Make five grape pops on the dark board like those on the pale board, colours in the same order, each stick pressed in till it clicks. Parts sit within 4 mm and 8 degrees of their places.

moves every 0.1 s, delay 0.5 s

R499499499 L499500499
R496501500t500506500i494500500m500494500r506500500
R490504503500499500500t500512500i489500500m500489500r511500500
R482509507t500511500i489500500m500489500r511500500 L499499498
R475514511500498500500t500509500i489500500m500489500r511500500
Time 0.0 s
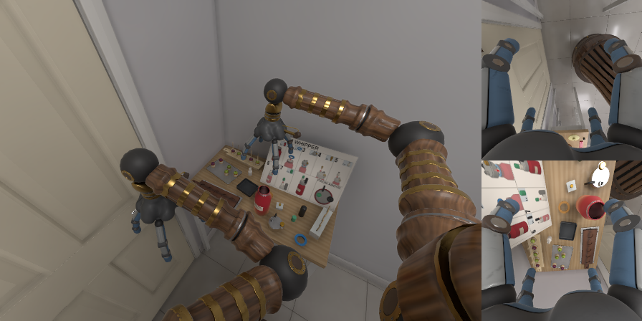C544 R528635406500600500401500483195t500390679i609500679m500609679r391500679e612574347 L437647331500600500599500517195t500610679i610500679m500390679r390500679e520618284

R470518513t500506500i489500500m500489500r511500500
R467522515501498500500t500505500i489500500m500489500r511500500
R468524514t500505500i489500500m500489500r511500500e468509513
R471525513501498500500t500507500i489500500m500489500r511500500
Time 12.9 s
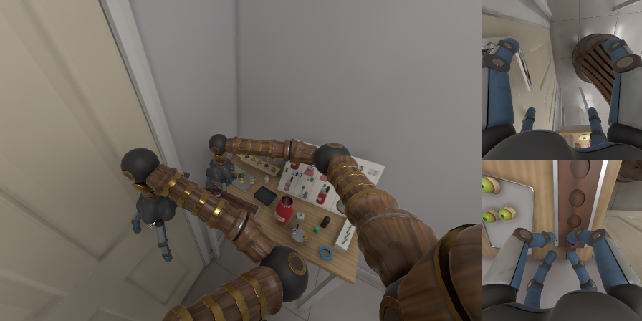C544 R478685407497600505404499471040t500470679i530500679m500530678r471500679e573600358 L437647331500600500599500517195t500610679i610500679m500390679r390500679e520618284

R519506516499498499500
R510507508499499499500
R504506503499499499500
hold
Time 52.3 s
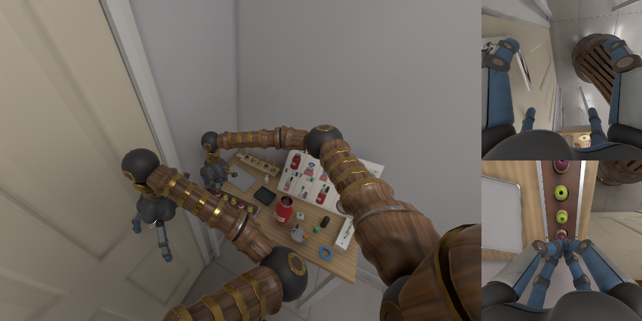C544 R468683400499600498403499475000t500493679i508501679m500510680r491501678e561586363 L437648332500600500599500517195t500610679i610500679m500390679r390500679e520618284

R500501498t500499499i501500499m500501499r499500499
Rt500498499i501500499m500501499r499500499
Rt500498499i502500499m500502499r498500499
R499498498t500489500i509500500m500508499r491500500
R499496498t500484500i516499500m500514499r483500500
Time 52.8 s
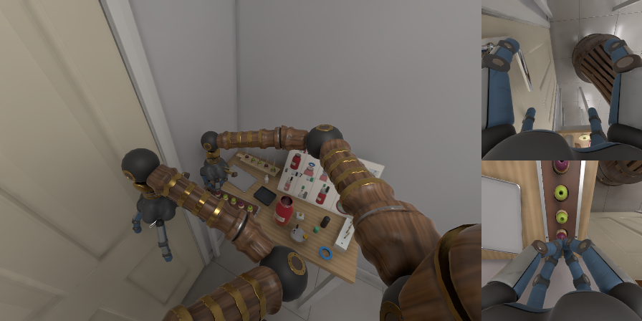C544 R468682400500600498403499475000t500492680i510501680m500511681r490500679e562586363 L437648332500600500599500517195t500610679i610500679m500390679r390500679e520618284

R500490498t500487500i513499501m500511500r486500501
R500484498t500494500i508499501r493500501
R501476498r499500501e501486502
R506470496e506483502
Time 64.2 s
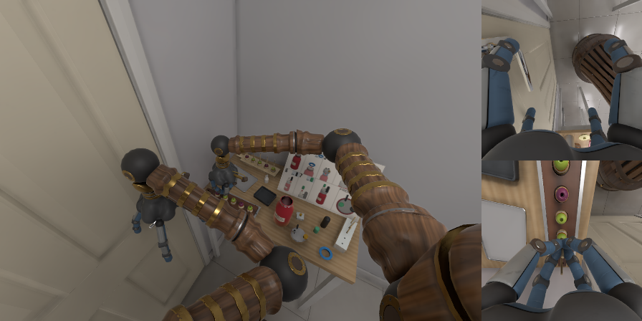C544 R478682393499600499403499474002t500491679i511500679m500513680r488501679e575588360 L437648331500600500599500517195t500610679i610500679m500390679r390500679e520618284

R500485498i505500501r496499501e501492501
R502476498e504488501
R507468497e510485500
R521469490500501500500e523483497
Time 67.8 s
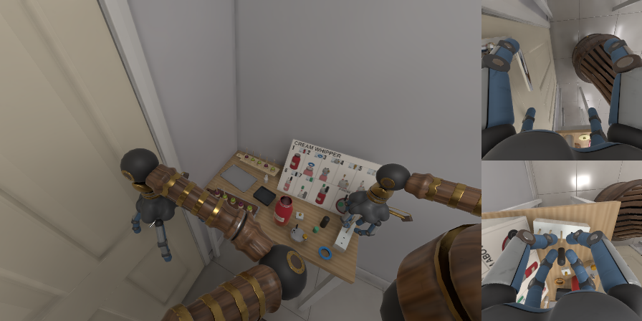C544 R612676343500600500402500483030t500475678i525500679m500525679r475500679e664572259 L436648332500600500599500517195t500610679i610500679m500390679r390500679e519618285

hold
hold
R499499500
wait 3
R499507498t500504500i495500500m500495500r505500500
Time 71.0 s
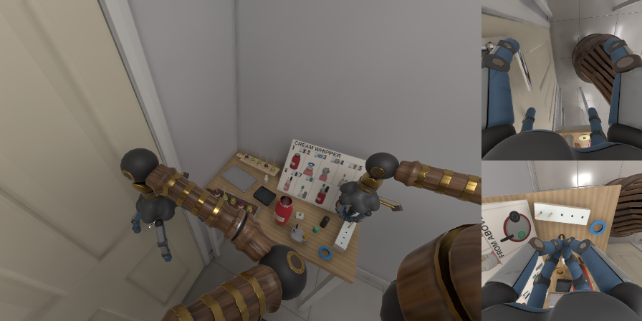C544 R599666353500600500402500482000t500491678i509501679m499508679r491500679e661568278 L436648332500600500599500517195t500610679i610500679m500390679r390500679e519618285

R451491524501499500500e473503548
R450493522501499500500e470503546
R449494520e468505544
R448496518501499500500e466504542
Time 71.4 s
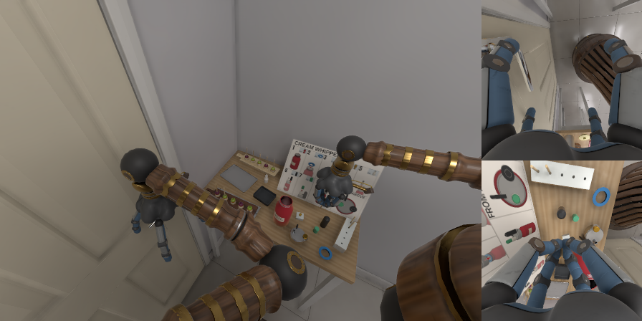C544 R579661365500600500402500481000t500491678i509501679m499508679r491500679e653568301 L436648332500600500599500517195t500610679i610500679m500390679r390500679e519618284

R447499515e465506539
R446502512501499501500i464498471m502465472e462507537
R446505509500499501500
R446508506500499500500
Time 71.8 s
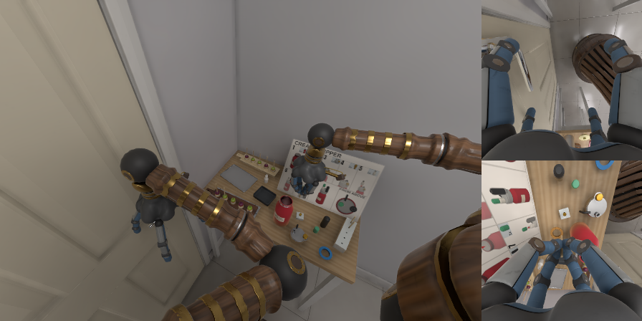C544 R557658376500600500402500479000t500491678i509501679m499508679r491500679e640569322 L436648331500600500599500517195t500610679i610500679m500390679r390500679e519618284

R445509504501499500500e457511530
R445511502e456511527
R446512501501499501500e455513524
R449513500e458513520
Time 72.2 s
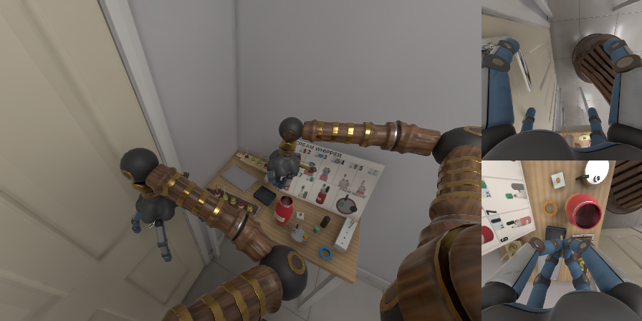C544 R534657383500600500402500478000t500491678i509501679m499508679r491500679e623571339 L437647331500600500599500517195t500610679i610500679m500390679r390500679e520617284

R453512501501499500500e460510517
R461512500
R470511500500499501500
R482508499
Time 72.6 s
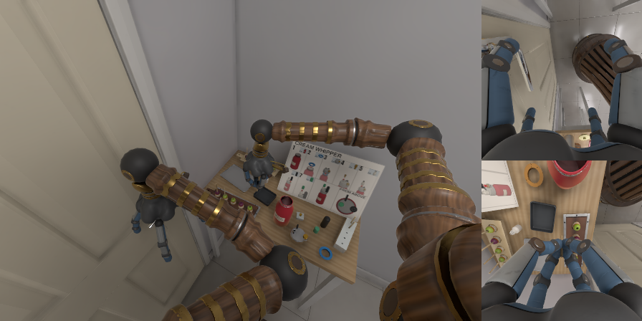C544 R511663386501600500403500477000t500491678i509501679m499508679r491500679e604576351 L437648331500600500599500517195t500610679i610500679m500390679r390500679e520618284

R491506499501499501500
hold
hold
hold
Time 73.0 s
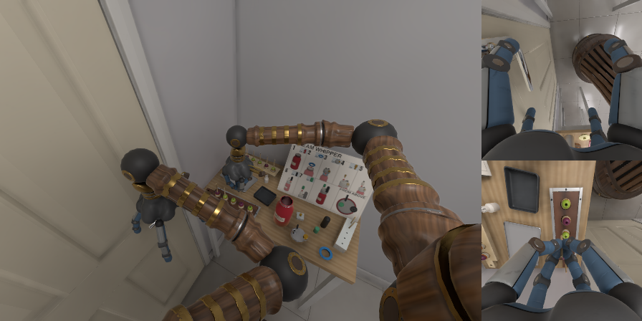C544 R492669387501600500403501475000t500491678i509501679m499508679r491500679e589580358 L437648331500600500599500517195t500610679i610500679m500390679r390500679e520618283

hold
R499506499500500501500
R499513499500500502500
R500513499500500502500
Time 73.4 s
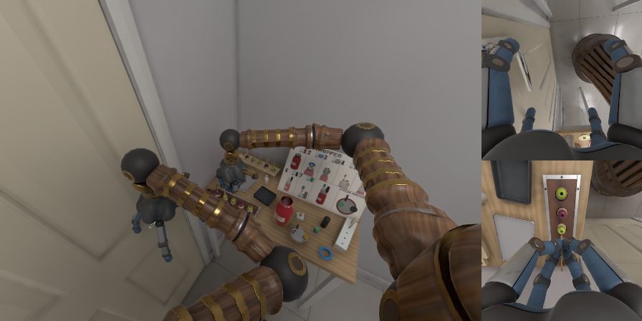C544 R488671387500600500403500474000t500491678i509501679m499508679r491500679e587582358 L437648331500600500599500517195t500610679i610500679m500390679r390500679e520618283

R500510499e500506499
R500508499e498504500
R499507499e498504500
R499508498
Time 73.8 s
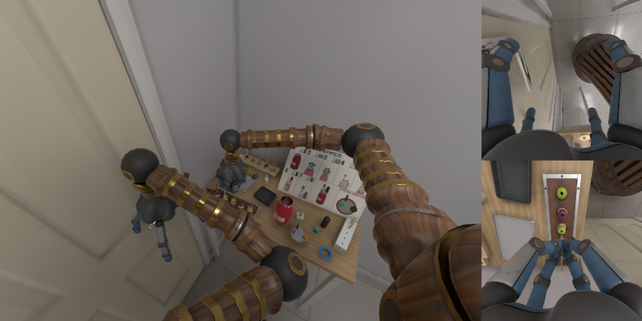C544 R488673387499600500403499474000t500491678i509501679m499508679r491500679e587584358 L437648331500600500599500517195t500610679i610500679m500390679r390500679e520618284

R499509498
R499508499
R499507499
R500507499
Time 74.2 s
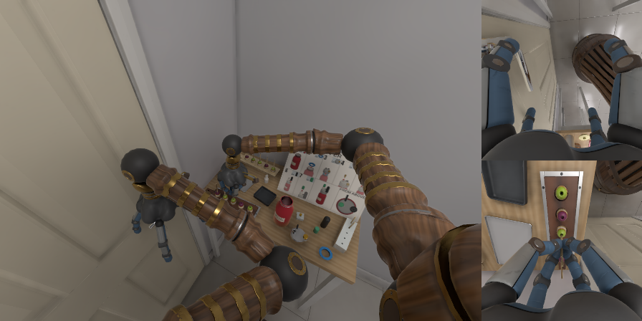C544 R488678387497600500403497474000t500491678i509501679m499508679r491500679e587586357 L437648331500600500599500517195t500610679i610500679m500390679r390500679e520618284

R500506499
hold
hold
hold
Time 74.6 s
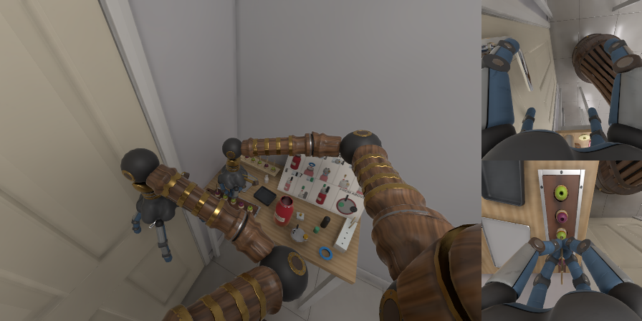C544 R488682387497600500403497474000t500491678i509501679m499508679r491500679e587588357 L437648331500600500599500517195t500610679i610500679m500390679r390500679e520618284

R500502499t500512493i480499488m502481488r520501488
R500500499t500499500i499500500m500499500r501500500
R499500499i501500500m500501500r499500500
Rt500499499i501500499m500501499r499500499
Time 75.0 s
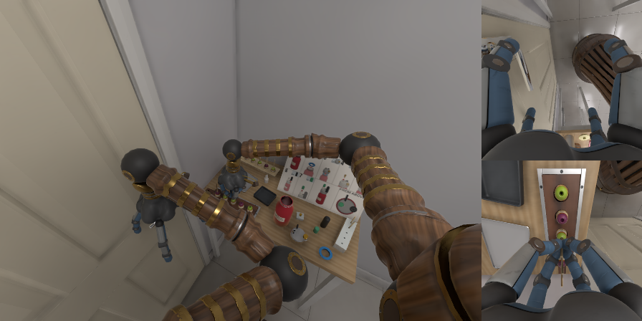C544 R488683388497600500403497474000t500491678i509501679m499508679r491500679e587589357 L437648331500600500599500517195t500610679i610500679m500390679r390500679e520618284

Rt500499499i501500499m500501499r498500499
R500499498t500498499i502500499m500502499r498500499
R500498498t500491500i509500499m500510499r490500499
R499496499t500486500i516500499m500517499r485500499
R499491499t500489501i512500500m500513500r488500500
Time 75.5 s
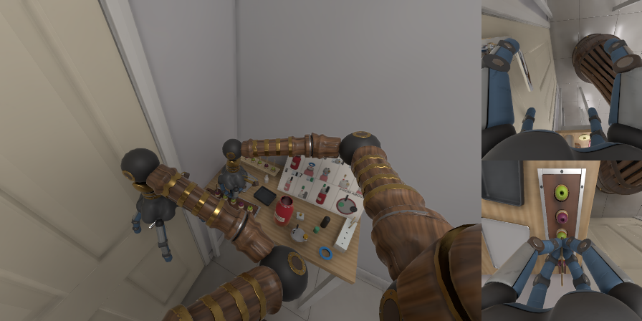C544 R488682387497600500403497474002t500488679i511501680m500510680r489500680e587589357 L437648331500600500599500517195t500610679i610500679m500390679r390500679e520618284

R499485499t500495501m500507501
R501476498e504486501
R505470497e509481500
R519468494500501500500e521483495
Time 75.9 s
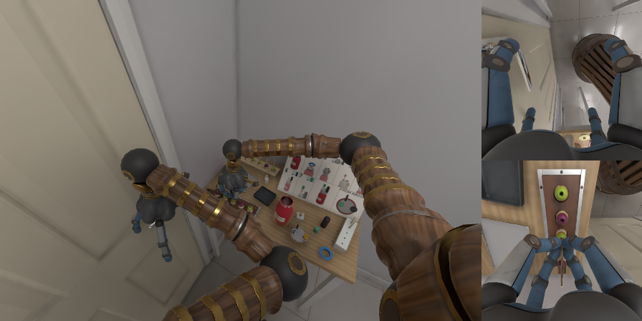C544 R488682387497600500403497474018t500480678i518500678m500518678r482500678e587589357 L437648331500600500599500517195t500610679i610500679m500390679r390500679e520618284

R533470488e534483489
R542474486e539483485
R544478486499501499500
R545482486
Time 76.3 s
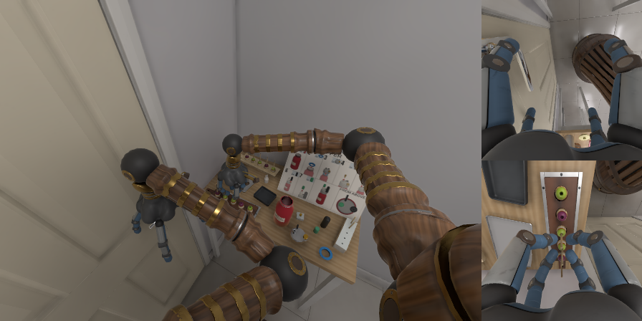C544 R490673387497600501403497475030t500475679i525500678m500525679r475500678e590583357 L437648331500600500599500517195t500610679i610500679m500390679r390500679e520618283

R546484486499501499500
R547486485e541490473
R547487485500501499500e540487471
R547489485e539490468
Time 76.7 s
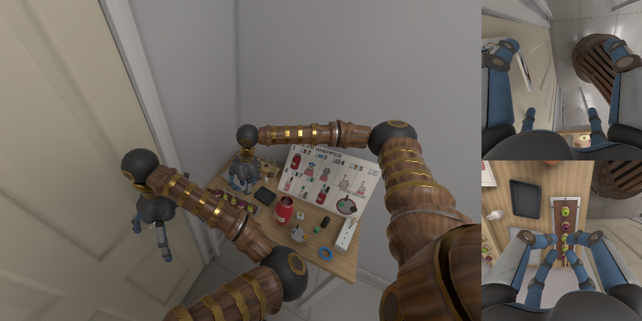C544 R506661382497600501403497476030t500475679i525500678m500525679r475500678e606575350 L437648331500600500599500517195t500610679i610500679m500390679r390500679e520618284

R547492485e537494466
R548495485499501499500e534494464
R549498485e533495462
R548500485e531496460
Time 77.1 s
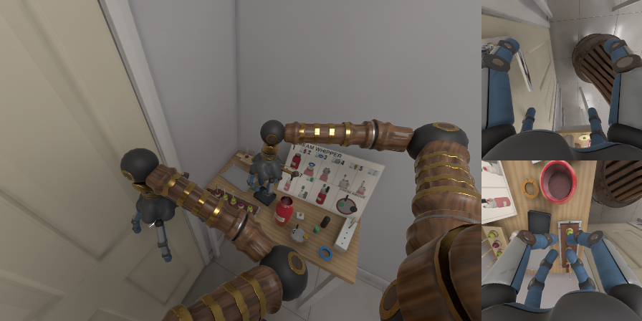C544 R527654375498600501403498477030t500475679i525500678m500525679r475500678e625570338 L437647331500600500599500517195t500610679i610500679m500390679r390500679e520618284

R548502485500501499500e529498458 Le500502501
R548505485e527501457
R547507485500501499500e524501457
R547511485e521503458
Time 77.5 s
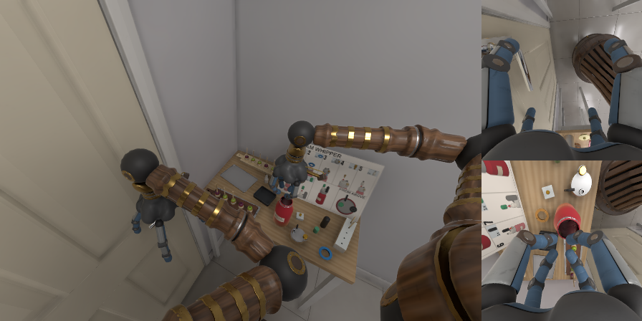C544 R549653369498600500402498478030t500475679i525500678m500525679r475500678e641568321 L437648331500600500599500517195t500610679i610500679m500390679r390500679e519618284

R547512485499501499500e518502458
R546514485e515503460
R545515486500501499500e513505461
R545516487e512503461
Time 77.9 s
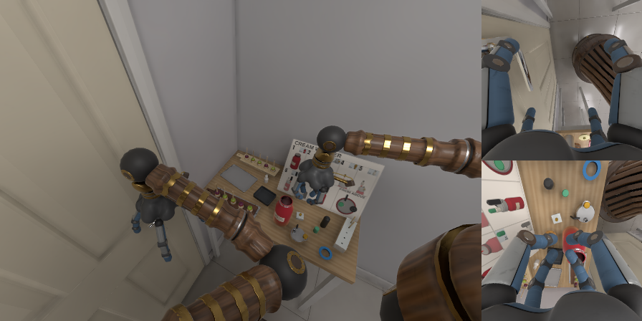C544 R570655363498600501402499480030t500475679i525500678m500525679r475500678e653567301 L436647331500600500599500517195t500610679i610500679m500390679r390500679e519618284

R545518486500501499500
R543518486500501499500
R539517488
R531516490500501499500
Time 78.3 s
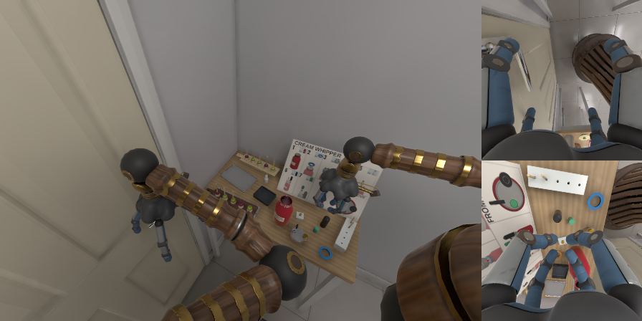C544 R591662356499600500402499481030t500475679i525500678m500525679r475500678e660568282 L436648332500600500599500517195t500610679i610500679m500390679r390500679e519618285

R523514492
R513510495501501499500
R505506497
R501503498
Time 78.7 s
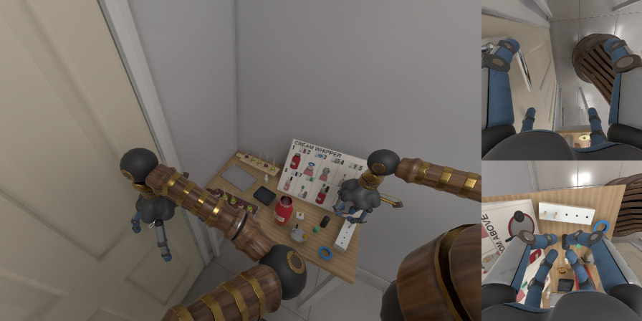C544 R610670351499600500402499482030t500475679i525500678m500525679r475500678e663571266 L436647332500600500599500517195t500610679i610500679m500390679r390500679e519618285

R500500499
hold
hold
R499507499t500503499i498500500m500498500r502500500e499503505
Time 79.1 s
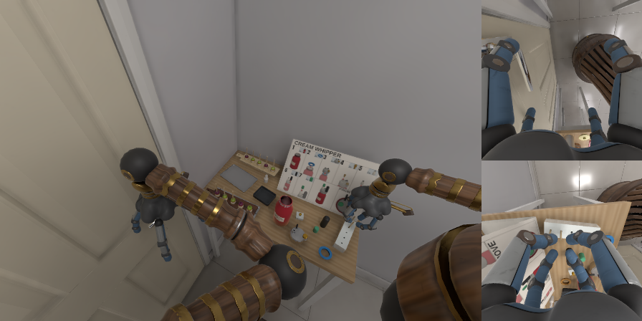C544 R617675349499600501401500483030t500475679i525500678m500525679r475500678e663573260 L436647332500600500599500517195t500610679i610500679m500390679r390500679e519618285

R499515499t500506499i496500500m500495500r504500500
R500519499t500505500
R500519499500500500500t500504500i496500500m500495500r504500500
R499516498t500504500i496500500m500495500r504500500
R499510499500500499500t500505500i496500500m500495500r504500500
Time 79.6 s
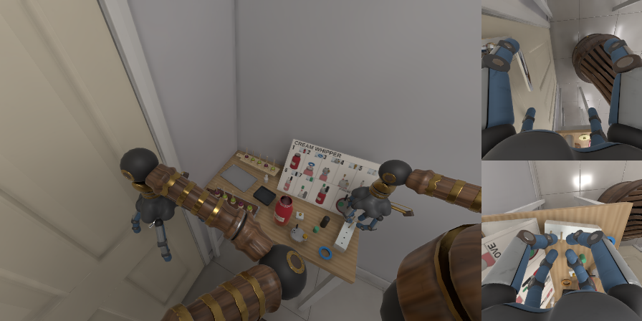C544 R617677349500600501401500483029t500476679i525500678m500525679r475500678e663574261 L436648332500600500599500517195t500610679i610500679m500390679r390500679e519618285

R499504499t500504500i496500500m500495500r505500500
Rt500504500i495500500m500494500r505500500
R499499498t500505500i495500500m500494500r505500500
Ri495500500m500494499r505500500
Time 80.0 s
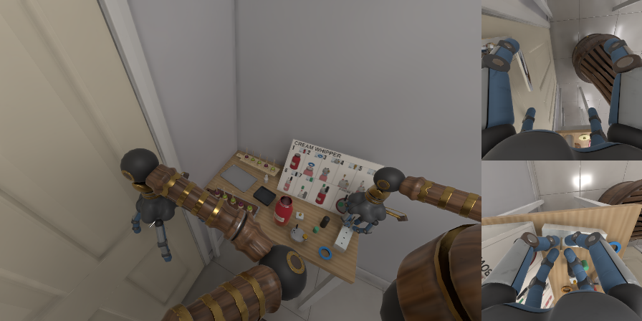C544 R617686349500600500401500483018t500482679i520500679m500519679r480500679e663579262 L436648332500600500599500517195t500610679i610500679m500390679r390500679e519618285

R499499499t500505500i495500500m500494499r505500500
Rt500505500i494500500m500494499r506500500
R499498499t500501499i494500499m500498499r507500499
R499493499t500503498i496499498m500496498r504500498
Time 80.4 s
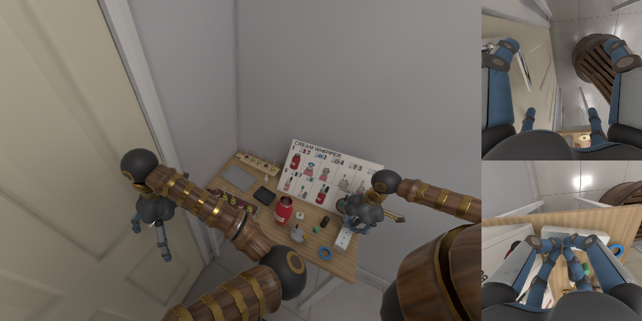C544 R617687349500600500401500483006t500487679i515500679m500513679r485500679e663580262 L436648332500600500599500517195t500610679i610500679m500390679r390500679e519618285

R499486499t500512493i484499490m500483490r517500490
R499476499t500520488i474500482m500471481r527500481
R497468500t500523485i470500477m500467475r530500477e501481501
R485465506t500523484i469500476m500466474r531500476e500481511
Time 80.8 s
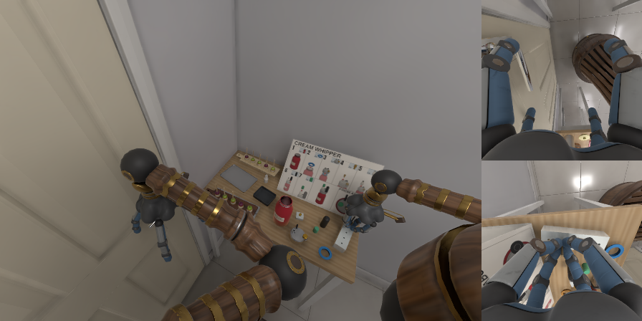C544 R617687349500600500401500483003t500489680i513501681m500511681r487500681e663580263 L436648332500600500599500517195t500610679i610500679m500390679r390500679e519618285

R471468513500499500500t500525482i467500474m501464471r533500474e497486526
R461476518t500525483e494492538
R456482521499499500500i468500475e492496544
R454486522m501464472e489500547
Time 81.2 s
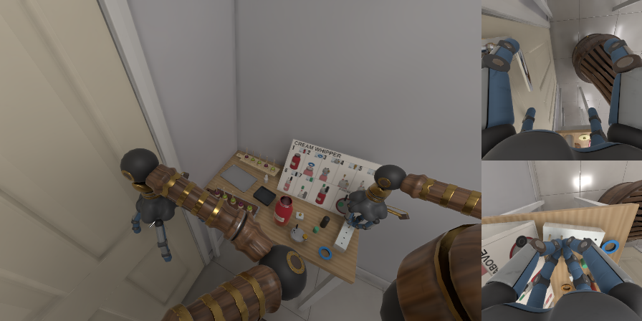C544 R617677349500600500401500483000t500491679i509500678m500509679r491500679e663574262 L436648332500600500599500517195t500610679i610500679m500390679r390500679e519618285

R453488521500499501500e486502547
R453489521
R453489520501499500500
R452490519
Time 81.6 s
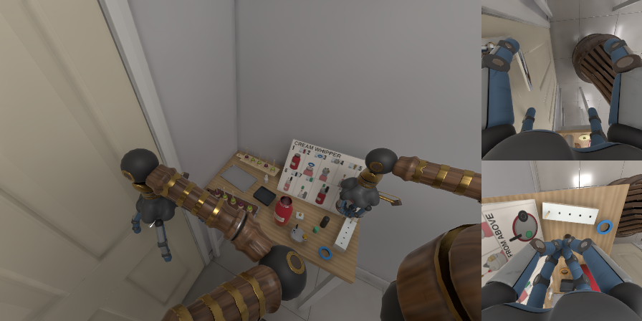C544 R601666357501600500402501482000t500492679i509501678m500509679r491500678e661569277 L436648332500600500599500517195t500610679i610500679m500390679r390500679e519618285

R452491519500499500500e476502546
R452490519e474499545
R451491518500499501500e471502543
R450493515e471503540
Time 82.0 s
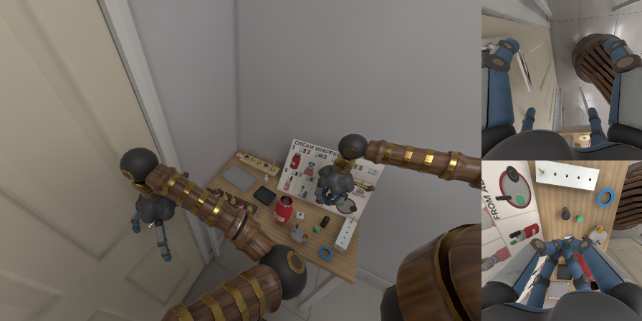C544 R581661367501600500402501481000t500492679i509501678m500509679r491500678e655569297 L436647332500600500599500517195t500610679i610500679m500390679r390500679e519618285

R450495513501499500500
R449500510501498500500t500525482i468500476m501463471r532500475
R448502507
R448507504e463508533
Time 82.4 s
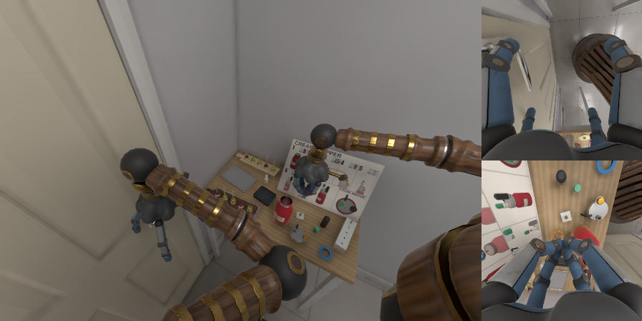C544 R560658376501600499402500479000t500492679i509501678m500509679r491500678e644570317 L436648331500600500599500517195t500610679i610500679m500390679r390500679e519618284

R448509501e463508530
R449511499501499500500e463512527
R450514497e461515525
R452515496500499501500e462513522
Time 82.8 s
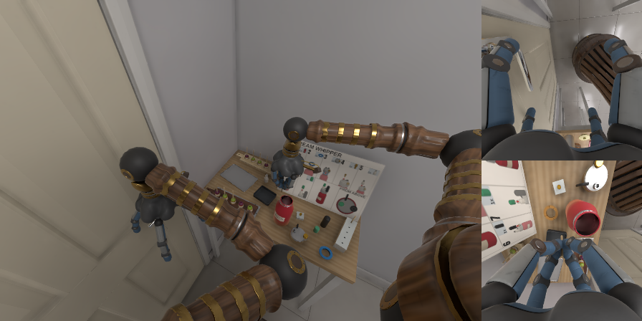C544 R538657381501600500403501478000t500492679i509501678m500509679r491500678e629571334 L437647331500600500599500517195t500610679i610500679m500390679r390500679e519617284

R456514496500499501500
R464513497
R473512497501499500500
R484509498
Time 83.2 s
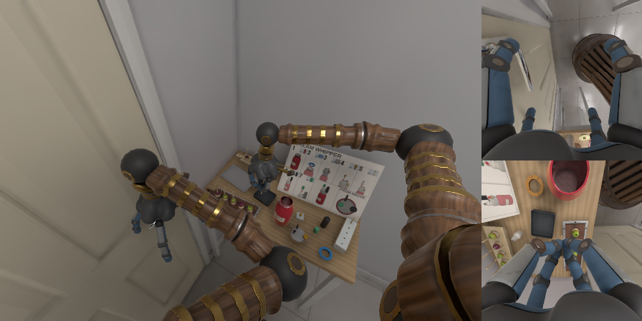C544 R516663382501600500403501477000t500492679i509501678m500509679r491500678e612576347 L437648331500600500599500517195t500610679i610500679m500390679r390500679e520618284

R492507498
R497503498i469500476m501463470r531500476
hold
R499499499
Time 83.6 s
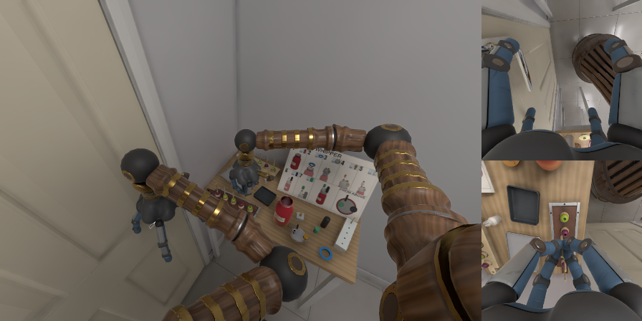C544 R500670381501600500403501475000t500492679i509501678m500509679r491500678e598581354 L437648331500600500599500517195t500610679i610500679m500390679r390500679e520618283

hold
R499500499500499501500
R499505499500499502500
R500511499501500502500
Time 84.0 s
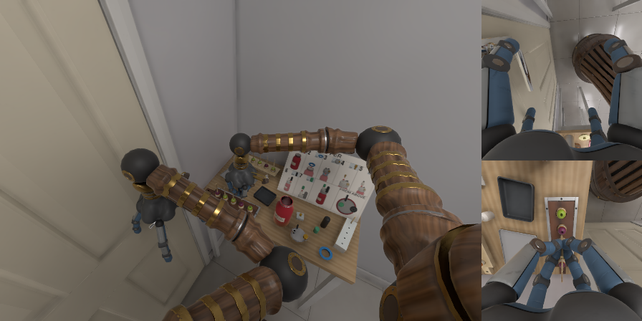C544 R498672381501600500403501475000t500492679i509501678m500509679r491500678e596582354 L437648331500600500599500517195t500610679i610500679m500390679r390500679e520618283

R500512499501501502500
R500510498e502507498
R500508499500500501500e500505499
R499507499e498504500
R499508499t500526482i469500478m502462470r531500477
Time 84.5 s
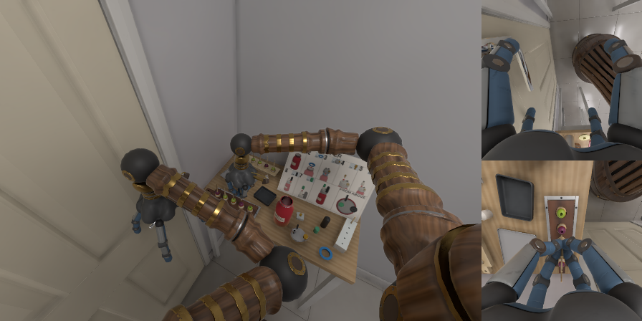C544 R498674381499600500403499474000t500492679i509501678m500509679r491500678e598585354 L437648331500600500599500517195t500610679i610500679m500390679r390500679e520618284

R499509499
R499508499
R499507498
R500507498
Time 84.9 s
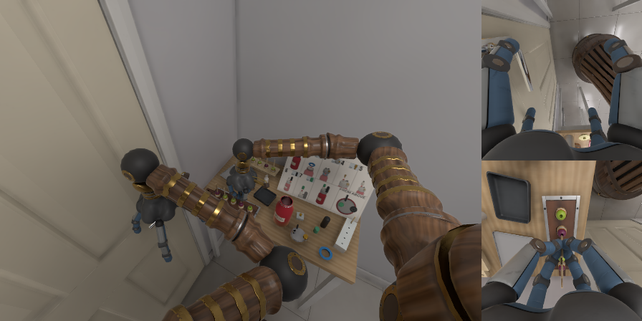C544 R498678381497600500403497475000t500492679i509501678m500509679r491500678e598587353 L437648331500600500599500517195t500610679i610500679m500390679r390500679e520618284

R500506499
hold
R499505499
hold
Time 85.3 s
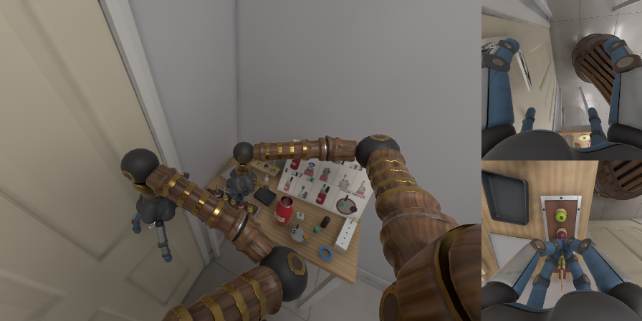C544 R498682381497600500403497475000t500492679i509501678m500509679r491500678e598589353 L437648331500600500599500517195t500610679i610500679m500390679r390500679e520618284

hold
R500502498t500520487i476500484m501470478r523500484
R500500498t500507496i491500495m501489494r508500495
R500500499t500499500i501500500m500501500r499500500
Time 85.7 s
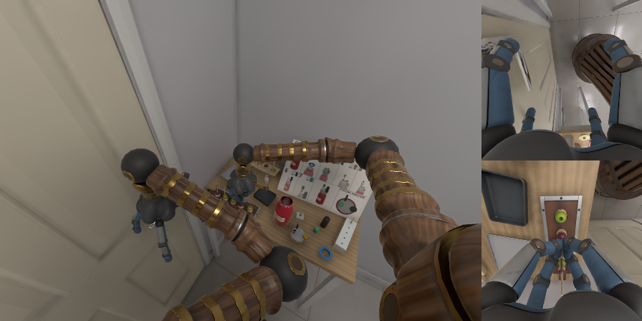C544 R498683382496600501403497475000t500492678i509501678m500509679r491500678e598590353 L437648331500600500599500517195t500610679i610500679m500390679r390500679e520618284

Rt500499500i501500500m500501500
Rt500498499i502500499m500501499r499500499
Rt500498499i502500499m500502499r498500499
R499498499t500494499i505500499m500506499r495500499
